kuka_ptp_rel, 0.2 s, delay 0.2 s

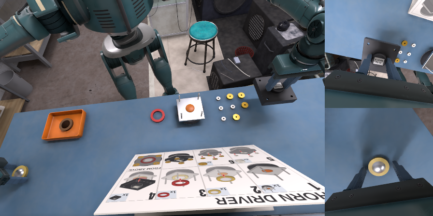R joints 88 80 -101 68 -85 78 -134, 405 -613 18, -1 0 -100, -85 -52 1, 76. L joints 87 43 -76 65 83 -100 0, 571 342 130, -1 0 -100, -35 -94 0, 41. Torso joints 382. Base. Camera 705 -56 587, -45 8 -89, 41 90 -13

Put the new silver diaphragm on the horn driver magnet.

L: GRIP(25.0)
